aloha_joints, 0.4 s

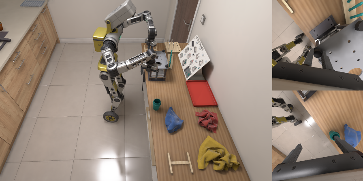R joints 111 68 -93 97 -80 106 -47, 420 -370 282, 0 0 -100, 97 -23 0, 110. L joints 101 32 -95 110 99 -88 -51, 391 85 193, 0 0 -100, 78 -63 0, 26. Torso joints 469. Base. Camera 437 -1365 1238, -8 65 -76, 99 15 3
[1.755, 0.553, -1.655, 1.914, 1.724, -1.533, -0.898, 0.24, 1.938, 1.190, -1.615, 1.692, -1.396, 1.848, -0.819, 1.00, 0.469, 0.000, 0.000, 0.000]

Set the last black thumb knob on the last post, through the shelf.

[1.722, 0.558, -1.619, 1.915, 1.701, -1.558, -1.763, 0.37, 1.938, 1.189, -1.615, 1.691, -1.395, 1.849, -0.819, 1.00, 0.469, 0.000, 0.000, 0.000]
